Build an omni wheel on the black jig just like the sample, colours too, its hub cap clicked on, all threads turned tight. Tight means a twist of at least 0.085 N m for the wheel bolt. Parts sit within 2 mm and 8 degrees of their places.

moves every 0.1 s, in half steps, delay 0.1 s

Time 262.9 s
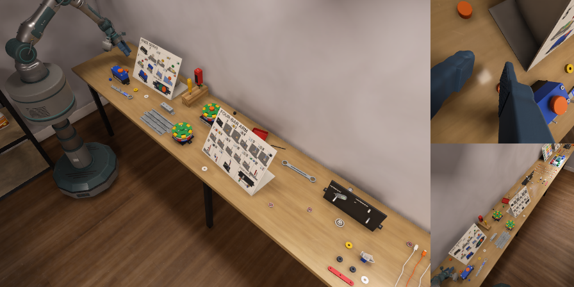C550 R339823748549585480496479402039e269693711

R575544561
R590542540
R595538523
R589532512
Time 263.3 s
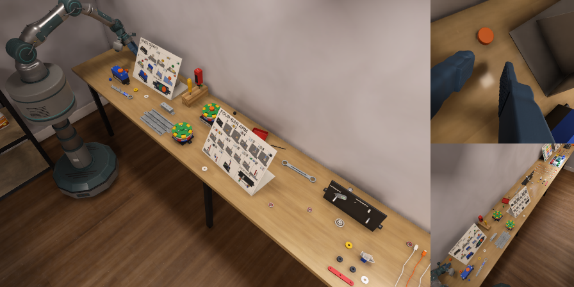C550 R354833760548585480496479402039e276713717

R578526508
R557518503
R538510500
R518502499
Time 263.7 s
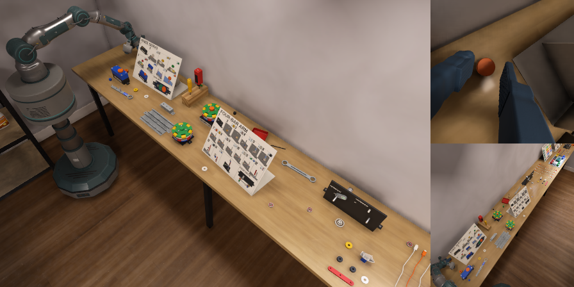C550 R368839762548585480497479402039e283729716

hold
hold
R499496496
hold
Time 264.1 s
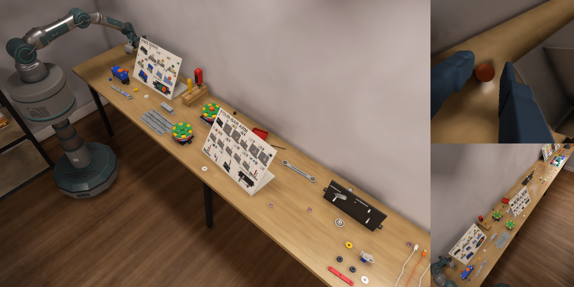C550 R370839762549585481497480402039e284732716

hold
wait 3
R499512496
R499526496
R499532494498500498500
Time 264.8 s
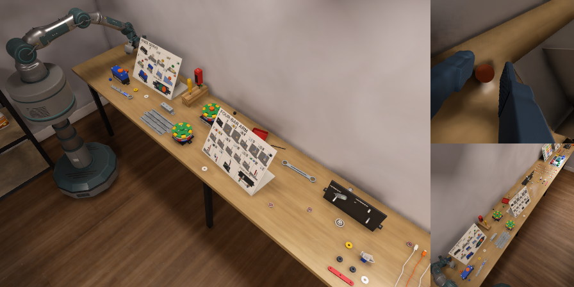C550 R370840762549585481497480402039e284733716

R500520498
R495516497
R498510498502500500500
R497506496
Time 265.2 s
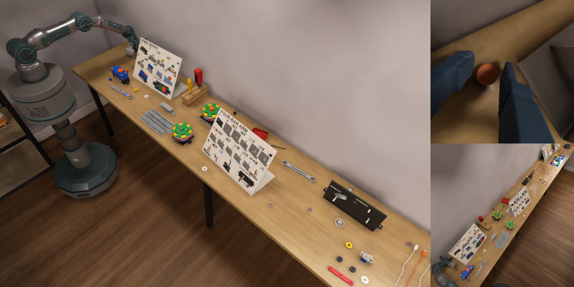C550 R370845762550584480497478402039e284738716

hold
hold
R498496498500500500461
hold
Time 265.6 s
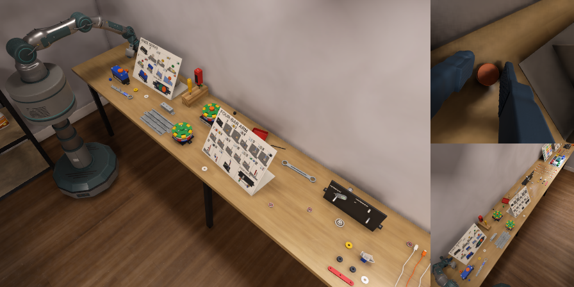C550 R370847762550585480497479402039e284739716

hold
hold
R497496496
hold
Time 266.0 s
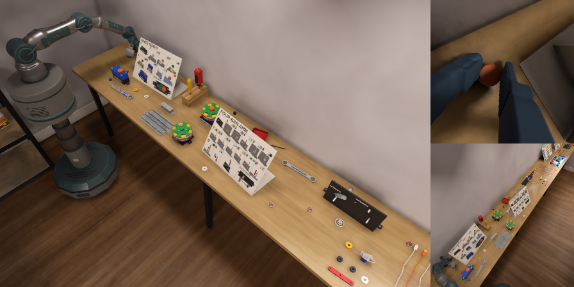C550 R370847762550585480497479402028e284739716

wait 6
R496496499500500500510
R496496499500500500507
hold
hold
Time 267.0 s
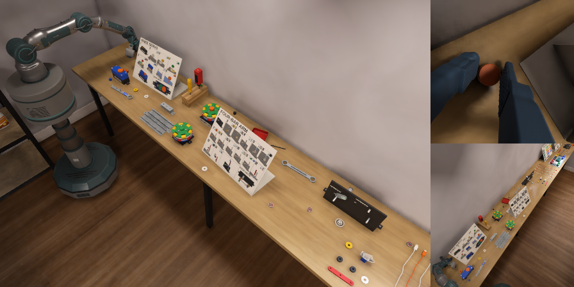C550 R370847762549585480497479402039e284739716

R499498496
R499502496
R497502496
hold
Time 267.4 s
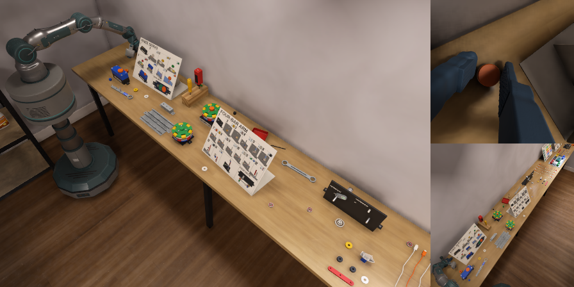C550 R370848762549585480497479402036e284740716

hold
hold
R498496498500500500464
hold
hold
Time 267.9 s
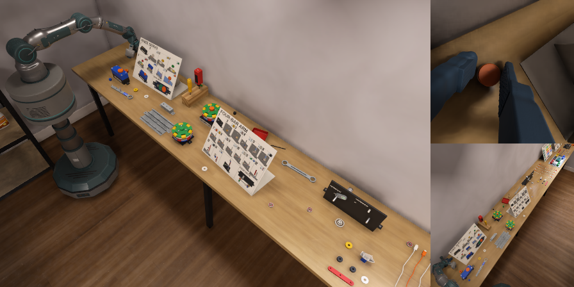C550 R370848762549585480497479402034e284740716

hold
R499496496
hold
hold
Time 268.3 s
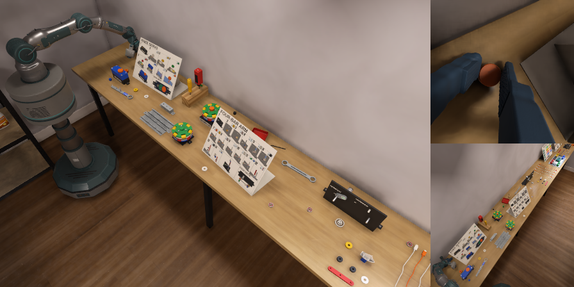C550 R370848762549585480497479402030e284740716

hold
R497466496
R493436495
R477410483502510500500
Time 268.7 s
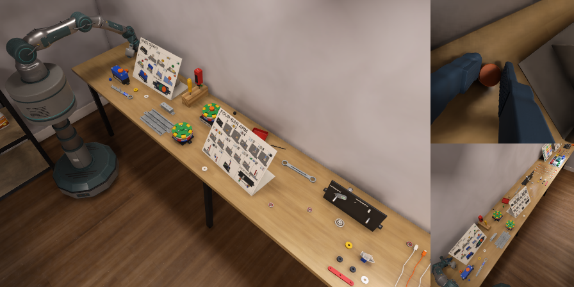C550 R370844762550584480497479402030e284739716

R456412467500520500500
R437420451498530500500
R422438442498538502500
R414454433498542502500
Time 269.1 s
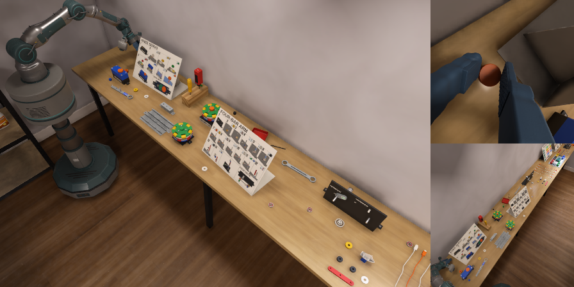C550 R361828755547584474482480404030e281718715

R412462429498544502500
R418466420496544503500
R431468410496544503500
R453470398498542502500
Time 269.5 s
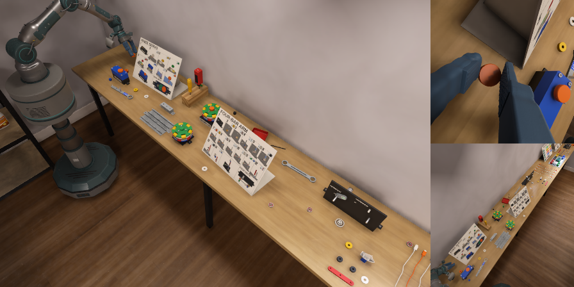C550 R345820741537584461455479413030e276703713

R472472391498540502500
R494476388498534502500
R510480387498528502500
R523480389498524500500
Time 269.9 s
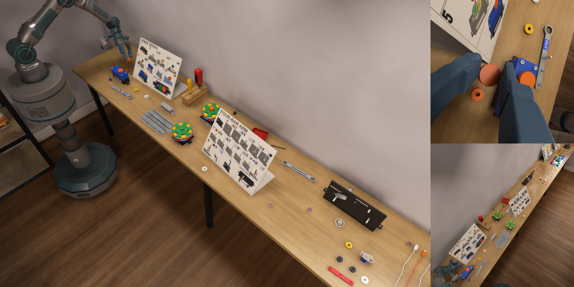C550 R341815720525584453435479427030e277693705

R527480390498524500500
R527482390498524500500
R527482390500522500500
R525482391500522500500
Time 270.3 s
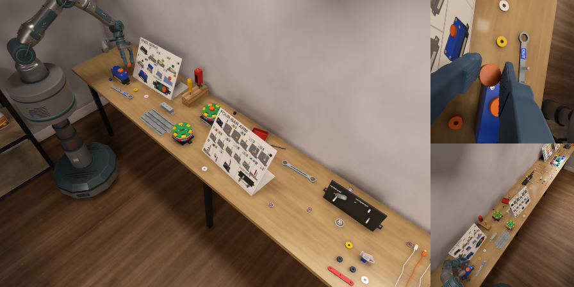C550 R346812698517584449424478439030e283688694

R525482391498522500500
R527480392498522500500
R527480394498520500500
R524482397500520498500
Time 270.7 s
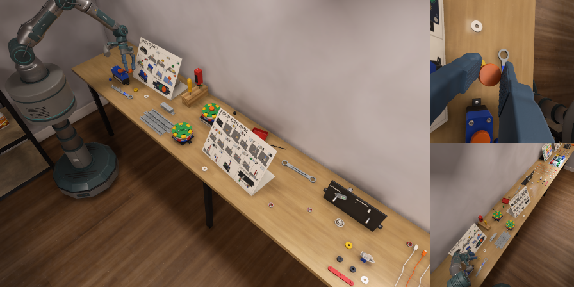C550 R352809676508584447416477451030e289685681

R523488403500520498500
R517498420498516500500
R513508441498512500500
R505508471
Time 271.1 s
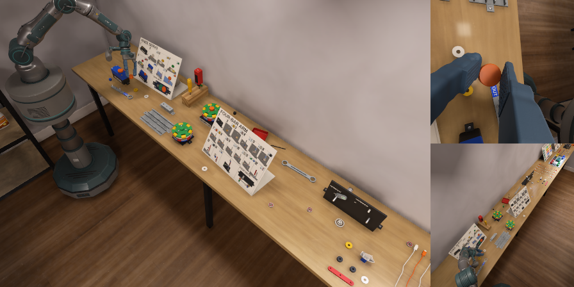C550 R357808658501584446410477462030e293684671

R500502490
R498498498
hold
hold
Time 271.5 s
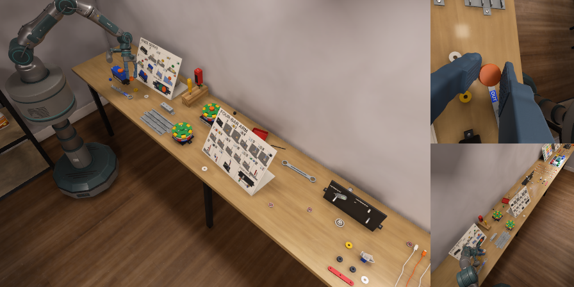C550 R357809656501584446410477464030e295685669

hold
hold
R500498498
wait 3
B499499500
B494496500
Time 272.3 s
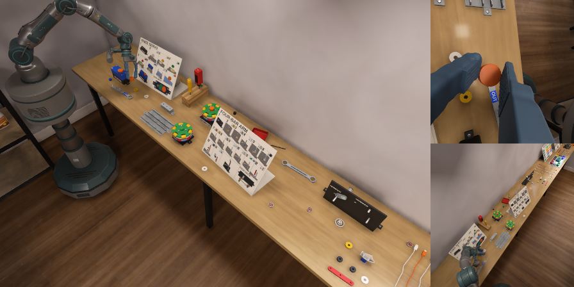C550 R358809656501584446410477464030e295686669

B487491500
B480486500
B473481500
B466477500
